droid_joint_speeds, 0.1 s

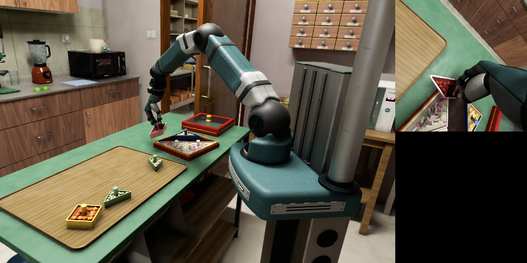R joints 59 47 73 49 -18, 373 -519 123, -37 26 -89, 65 -61 -45, 6, tips 16 36 124, 22 61 125, 4 53 125. Torso joints 620. Base. Camera 354 680 519, -13 -93 -34, -99 12 4

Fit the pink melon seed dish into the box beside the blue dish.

[0.18, -0.04, 0.11, -0.14, 0.56, 1.00, 0.000, 0.000, 0.000, 0.000, 0.000, 0.000, 0.000, 0.000, 0.000, 0.000, 0.000, 0.000, 0.00]
